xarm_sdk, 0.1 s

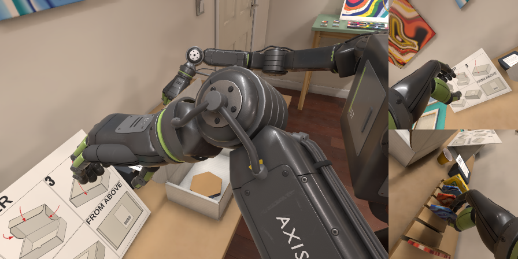R 647 -230 88, 31 -5 -95, 17 99 0, 20, tips 15 29 124, 24 64 126, 6 64 125, -10 40 66, -22 39 60. L 470 326 354, 38 0 -93, -93 1 -38, 40, tips 15 -19 124, 21 -74 125, 4 -75 126, -12 -75 122, -28 -77 109. Base. Camera 273 529 614, 29 -75 -60, -94 -33 -5
right.set_servo_cartesian([647.4, -230.0, 88.4, 179.9, 18.6, 170.5])
right.set_gripper_position(176)
right.move_thumb(15.2, 29.3, 124.0)
right.move_index(23.5, 64.3, 125.6)
right.move_middle(6.2, 64.1, 125.3)
right.move_ring(-10.2, 40.1, 66.3)
right.move_little(-21.7, 39.0, 60.1)
left.set_servo_cartesian([470.3, 326.1, 353.6, -157.8, 0.0, -90.6])
left.set_gripper_position(356)
left.move_thumb(15.2, -19.3, 124.5)
left.move_index(21.0, -74.4, 125.3)
left.move_middle(4.1, -74.7, 125.6)
left.move_ring(-12.4, -74.8, 121.7)
left.move_little(-27.5, -77.0, 109.2)
base.move(0.0, 0.0, 0.0)

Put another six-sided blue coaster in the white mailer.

right.set_servo_cartesian([647.4, -229.9, 88.3, 180.0, 18.6, 170.5])
right.set_gripper_position(125)
right.move_thumb(15.3, 33.3, 124.0)
right.move_index(23.5, 58.3, 125.6)
right.move_middle(6.2, 59.1, 125.3)
right.move_ring(-10.3, 40.1, 65.7)
right.move_little(-20.8, 39.3, 59.7)
left.set_servo_cartesian([470.3, 326.3, 353.5, -157.8, 0.0, -90.6])
left.set_gripper_position(360)
left.move_thumb(15.3, -19.0, 124.5)
left.move_index(21.0, -74.7, 125.7)
left.move_middle(4.1, -75.2, 125.2)
left.move_ring(-12.5, -74.6, 121.7)
left.move_little(-27.5, -76.9, 109.2)
base.move(-0.1, -0.1, 0.0)
